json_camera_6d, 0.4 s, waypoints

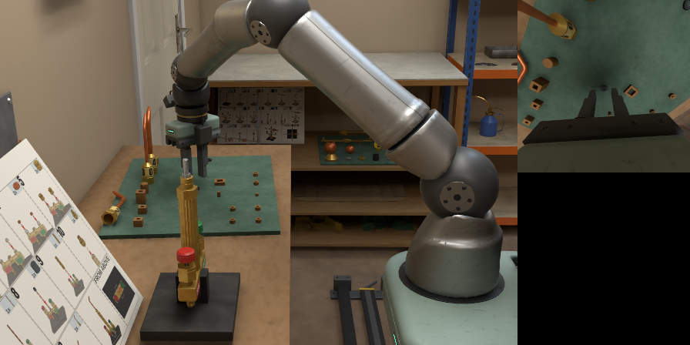R -136 2 1457, 2 94 34, 73 -24 64, 28. Base. Camera 549, -2 -94 -35
{"arm": {"position": [-0.136, 0.002, 1.457], "rotation": [-0.683, -0.240, 0.690, 0.730, -0.244, 0.638], "gripper": 0.028}, "base": [0.000, 0.000, 0.000]}

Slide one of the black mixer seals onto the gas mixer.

{"arm": {"position": [-0.136, 0.025, 1.465], "rotation": [-0.683, -0.241, 0.689, 0.730, -0.253, 0.635], "gripper": 0.028}, "base": [0.000, 0.000, 0.000]}
